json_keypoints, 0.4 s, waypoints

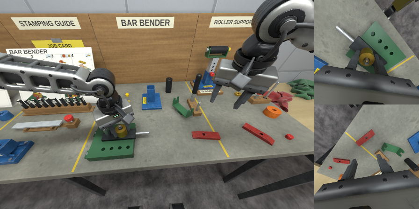R 365 -232 196, 15 -8 -98, 50 86 0, 58. L 365 122 64, 0 0 -100, -53 85 0, 39. Base. Head -3 42. Camera 124 -4 411, 74 -4 -67, -5 -100 0
{"right": {"points": [347.3, -221.7, 314.7, 345.8, -265.4, 196.4, 385.0, -198.4, 196.6]}, "left": {"points": [365.3, 122.1, 184.5, 349.2, 146.8, 64.4, 380.9, 96.5, 64.6]}, "base": [0.0, 0.0, 0.000], "head": [-0.053, 0.733]}

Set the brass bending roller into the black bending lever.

{"right": {"points": [347.0, -221.8, 314.7, 345.6, -265.5, 196.4, 384.8, -198.4, 196.7]}, "left": {"points": [364.3, 122.1, 182.0, 344.3, 153.0, 61.9, 384.0, 90.1, 62.1]}}
